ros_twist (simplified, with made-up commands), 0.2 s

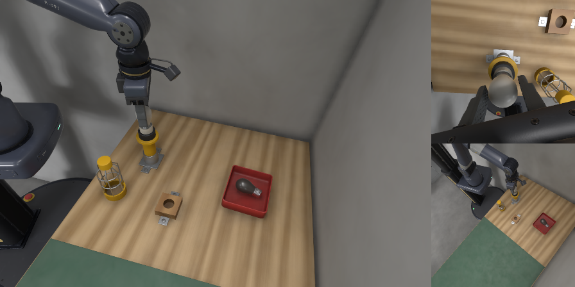R 497 -62 181, 0 0 -100, 5 -100 0, 48. Camera 614 -573 604, 10 69 -72, 99 -7 7

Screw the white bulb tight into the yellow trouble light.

twist: {linear: {x: 0.000, y: 0.000, z: 0.000}, angular: {x: 0.00, y: 0.00, z: 0.00}}
gripper: {position: 0.056}
